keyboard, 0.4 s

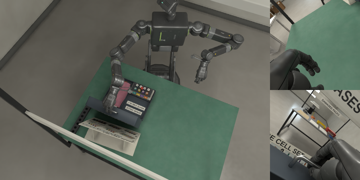R -187 1420 543, -16 93 -34, -39 -37 -84, 0, tips 16 43 123, 24 51 125, 6 48 124, -9 40 59, -21 40 54. L 486 1562 874, -7 100 -1, 18 2 98, 27, tips 15 -26 124, 23 -67 125, 6 -68 125, -10 -41 66, -22 -39 59. Base. Camera 2564, -1 90 45, 100 1 0

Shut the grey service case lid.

R> d7 r7 w17 k1 j1 ring -1 1 -1 little 0 1 -1
